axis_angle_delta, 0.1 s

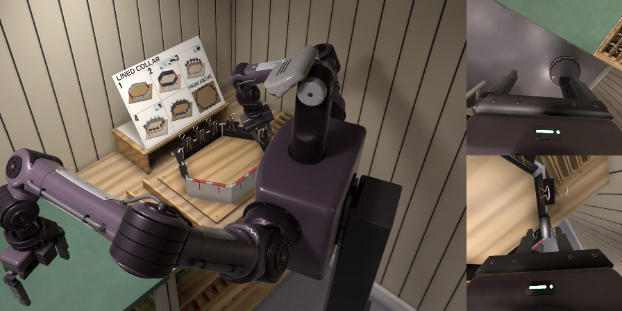R 351 -566 157, -24 -19 -95, -73 -61 31, 44. L 471 393 468, 0 0 -100, 0 -100 0, 110. Base. Camera -115 766 1313, 30 -68 -67, -91 -41 0

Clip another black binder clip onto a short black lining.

right position: 0.0 0.0 -0.3; rotation: -0.36 -0.66 0.66 0.3; gripper: 2.3
left position: 0.0 0.0 0.0; rotation: -0.98 -0.22 -0.02 0.1
base: 0.0 0.0 0.0
